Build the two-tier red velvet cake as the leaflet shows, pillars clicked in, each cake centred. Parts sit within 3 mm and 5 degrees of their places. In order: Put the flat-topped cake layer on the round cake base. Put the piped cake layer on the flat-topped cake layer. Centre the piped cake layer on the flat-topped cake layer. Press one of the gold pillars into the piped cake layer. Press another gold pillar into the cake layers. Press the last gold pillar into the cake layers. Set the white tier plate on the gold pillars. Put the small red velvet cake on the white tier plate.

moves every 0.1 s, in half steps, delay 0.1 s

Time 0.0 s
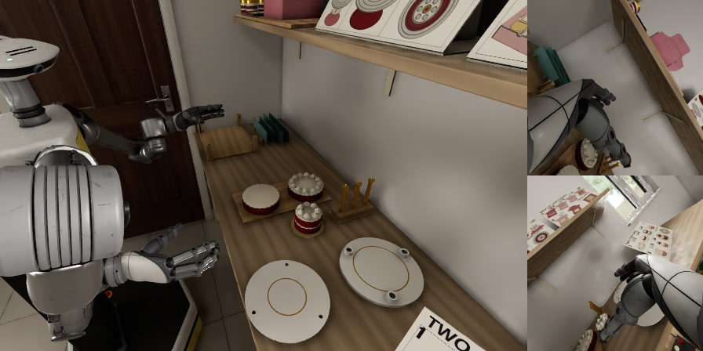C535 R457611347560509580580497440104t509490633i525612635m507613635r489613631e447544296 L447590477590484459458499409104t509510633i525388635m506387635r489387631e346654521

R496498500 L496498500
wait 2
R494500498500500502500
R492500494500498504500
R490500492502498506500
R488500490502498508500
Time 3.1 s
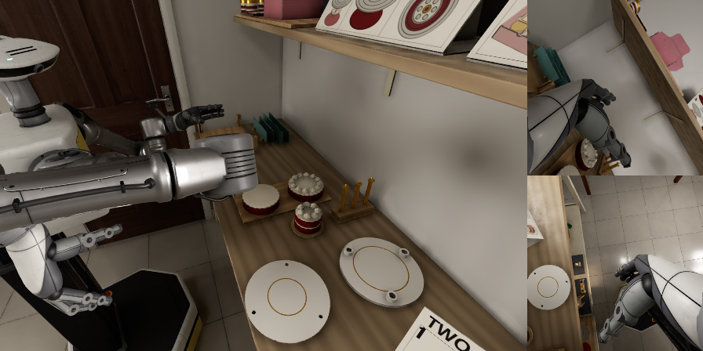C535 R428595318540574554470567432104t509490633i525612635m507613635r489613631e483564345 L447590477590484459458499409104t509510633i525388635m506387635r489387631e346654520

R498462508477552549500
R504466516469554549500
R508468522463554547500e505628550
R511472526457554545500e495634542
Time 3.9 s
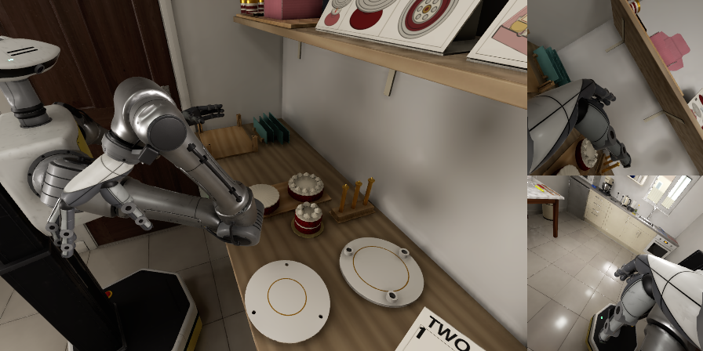C535 R432581325492596474406484469104t509490633i525612635m507613635r489613631e480617357 L447590477590484459458499409104t509510633i525388635m506387635r489387631e346654520

R557426561431514550500e469566441
R564424573441506551500e478528424
R564434583449506553500e484500414
R558454591457512551500e488478406
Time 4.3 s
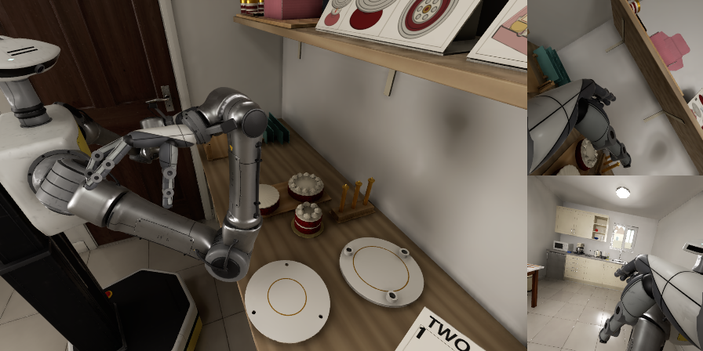C535 R445565339457565437420440494104t509490633i525612635m507613635r489613631e475625342 L447590477590484459458499409104t509510633i525388635m506387635r489387631e346654520

R540480593467518549500e488460394
R510504584479524540500e488434392
R479520564495528528500e486414394
R459530545508528518500e482402400 L496498500
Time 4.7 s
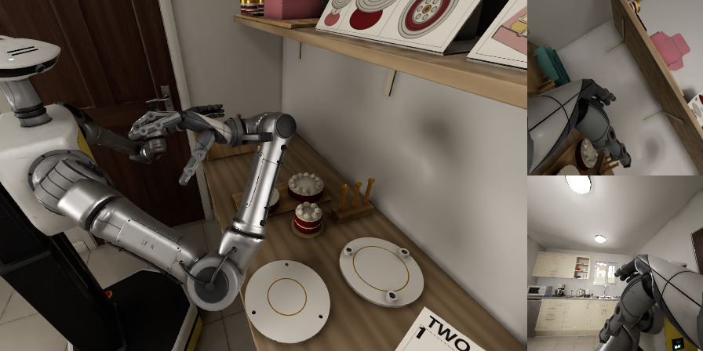C535 R448563356431536437443420516104t509490633i525612635m507613635r489613631e471613320 L447590477590484459458499409104t509510633i525388635m506387635r489387631e346654520

R449536529512528516500e476392411
R454536521510534522500e466388417
R475528525495548534500e454392417
R517516542461566557500e444398425 Le500500500
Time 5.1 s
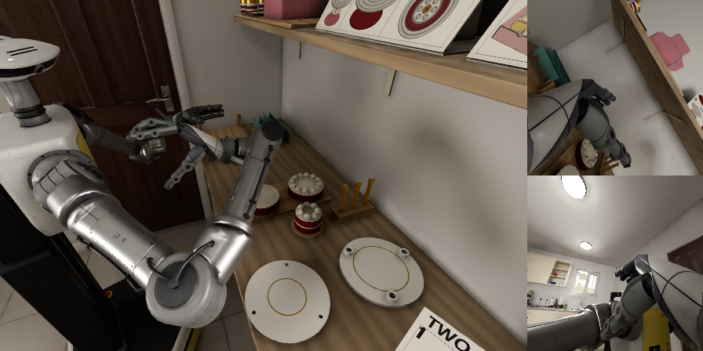C535 R439570363412523459465410526104t509490633i525612635m507613635r489613631e464590301 L447590477590484459458499409104t509510633i525388635m506387635r489387631e346654520

R581512566416576584500e445414439
R640520581384558607500e457444459
R654528575389522618500e473472477
R625526563415488618500e490488492
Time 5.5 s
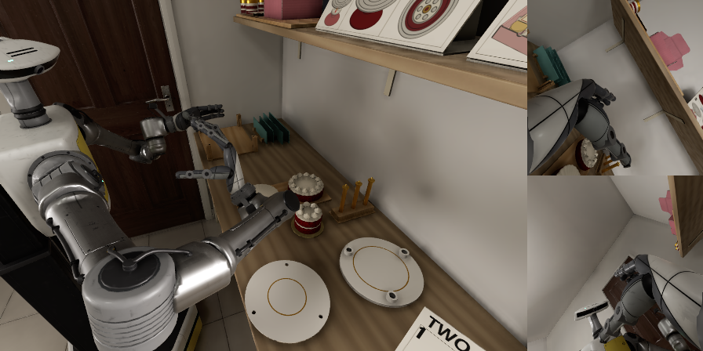C535 R464572379417444508539455580104t509490633i525612635m507613635r489613631e455577292 L447590476590484459458499409104t509510633i525388635m506387635r489387631e346654520

R589518560440466611500e498494498
R565514563458454609500e506500506
R547514565468446609500e508502508
R537518567476444611500e508500508
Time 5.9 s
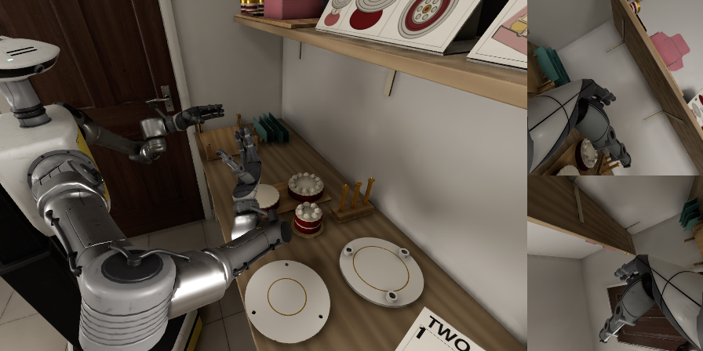C535 R483575392477405519522514597104t509490633i525612635m507613635r489613631e455577292 L447590477590484459458499409104t509510633i525388635m506387635r489387631e346654520

R532522567480444612500e508496510
R529530565485448614500e506492508
R533540557487454620500
R539550545491464626500
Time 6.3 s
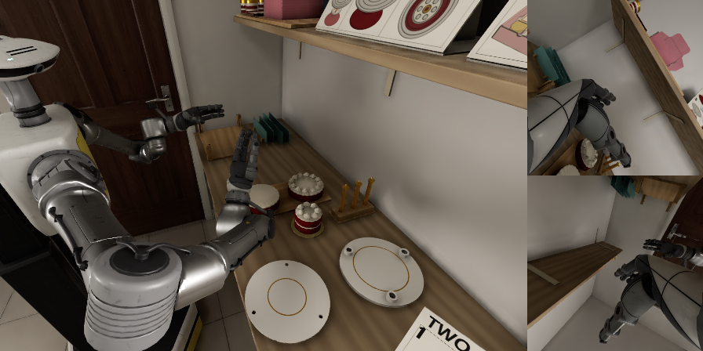C535 R494583405546418533469520593104t509490633i525612635m507613635r489613631e456575293 L447590477590484459458499409104t509510633i525388635m506387635r489387631e346654520

R547562527493476634500
R552574505495488642500
R550580479501502650500
R539580457507518652500
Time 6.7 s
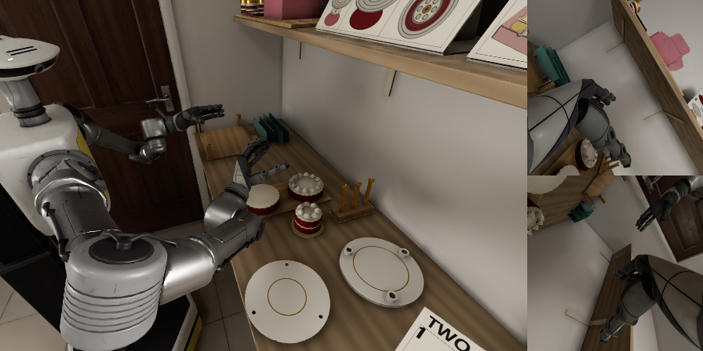C535 R508602406592494539461481590104t509490633i525612635m506613635r489613631e451566291 L447590477590484459458499409104t509510633i525388635m506387635r489387631e346654520

R517572446513528650500
R495558446521536644500
R475534457527542633500e462432501
R465508471533546621500e466434509
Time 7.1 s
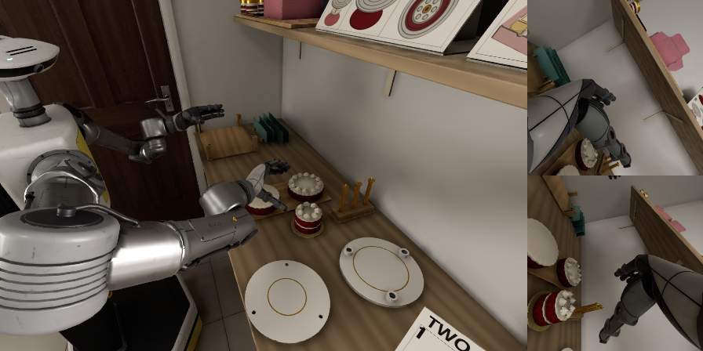C535 R507619394560576525522454586104t509490633i525612635m506613635r489613631e442551290 L447590476590484459458499409104t509510633i525388635m506387635r489387631e345654520

R466480491536548607500e472440515
R480450512542548587500e478450514
R499426528547548567500e486462516
R519408538549548547500e492474512
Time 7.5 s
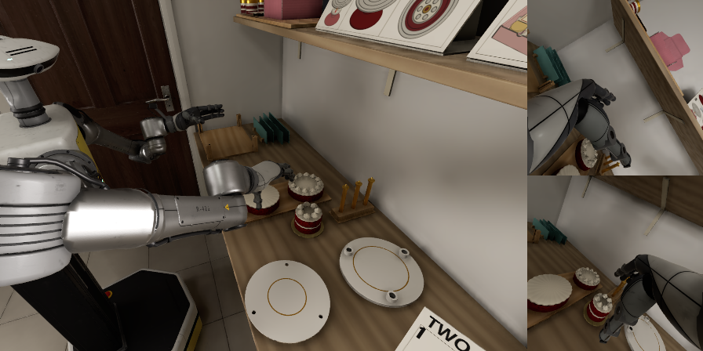C535 R501611397512591540576465555104t509490633i525612635m506613635r489613631e437540293 L447590477590484459458499409104t509510633i525388635m506387635r489387631e346654520

R535394537549550531500e498484510
R547390531546550517500e504496506
R552392519540552509500e508504504
R550402503534554505500e512512502
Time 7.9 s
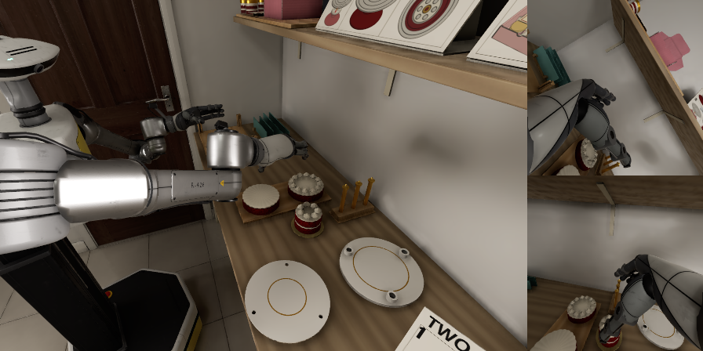C535 R511589404516575564594469512104t509490633i525612635m506613635r489613631e436537295 L447590477590484459458499409104t509510633i525388635m506387635r489387631e346654520

R542416487526554505500e514516498
R531432473520552510500e516520498
R515454466512548514500e516522498
R501474462506544518500e518524498
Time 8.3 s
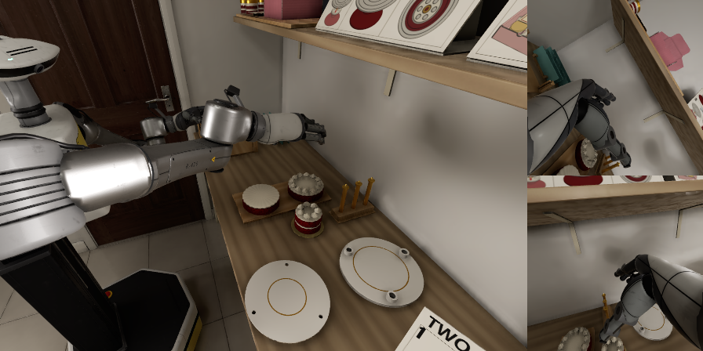C535 R519574400535567566594478473104t509490633i525612635m506613635r489613631e438539294 L447590477590484459458499409104t509510633i525388635m506387635r489387631e346654520

R487496462501538524500e520528496
R477516462495528530500e524538493
R467538467491516536500e528554489
R465554477489498536500e532570487
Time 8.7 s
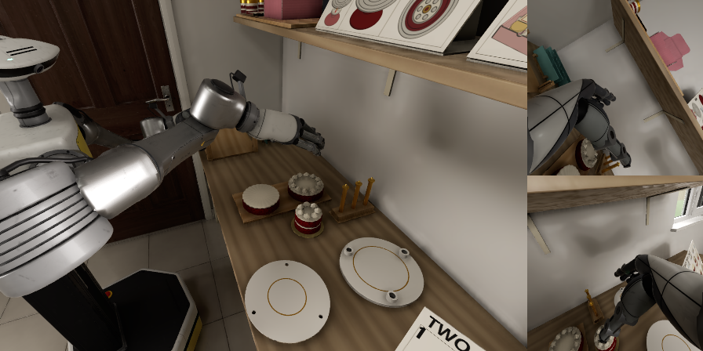C535 R516578393532575558589498454104t509490633i525612635m506613635r489613631e444549292 L447590477590484459458499409104t509510633i525388635m506387635r489387631e346654520

R472562489493484530500e528580485
R480558496496478522500e524582487
R486554500500476518500e520580492
R488548504502474514500e516580492
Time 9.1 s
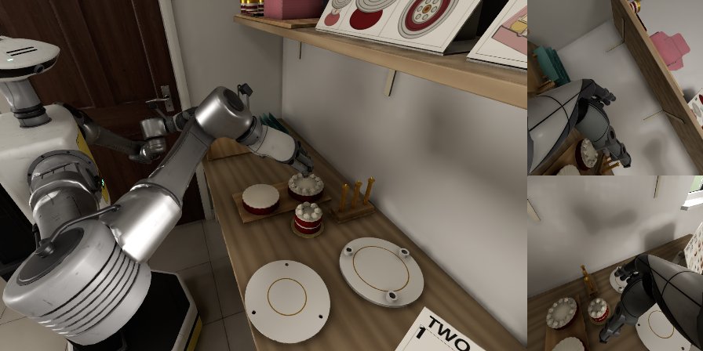C535 R511590392509580559593514466104t509490633i525612635m506613635r489613631e449567289 L447590476590484459458499409104t509510633i525388635m506387635r489387631e346654520

R490546504504476510500e512580494
R492542504508478508500e506582492
R492538502508480506500e504582496
R492536500508480504500e498576496
